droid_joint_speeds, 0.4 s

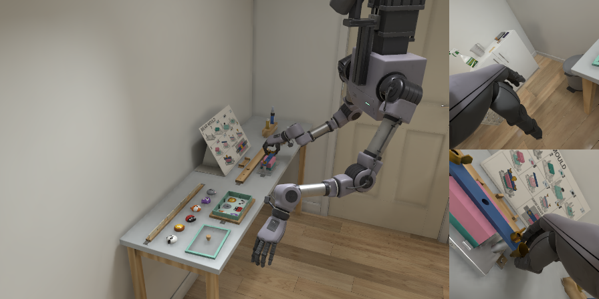R joints -27 28 90 -29 -31 58, 340 -510 42, 11 -30 -95, 92 -32 21, 27, tips 14 23 124, 22 65 126, 5 65 125, -11 40 64, -27 38 57. L joints 22 10 69 -15 -62 44, 590 425 118, 2 0 -100, -74 -67 -1, 96, tips 15 12 123, 26 -105 124, 5 -106 125, -16 -106 122, -40 -102 103. Torso joints 648. Base. Camera 867 1490 1048, -12 -90 -43, -99 14 -2

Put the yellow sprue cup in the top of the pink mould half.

[-0.01, 0.01, 0.03, 0.02, -0.02, -0.01, 0.87, 0.000, 0.000, 0.000, 0.000, 0.000, 0.000, 0.000, 0.000, 0.000, 0.000, 0.000, -0.011, 0.000, 0.000, -0.007, 0.00, 0.00, 0.00, 0.00, 0.00, 0.00, 0.00, 0.000, 0.000, 0.000, 0.000, 0.000, 0.000, 0.000, 0.000, 0.000, 0.000, 0.000, 0.000, 0.000, 0.000, 0.000, 0.000, 0.000, 0.000, 0.000]
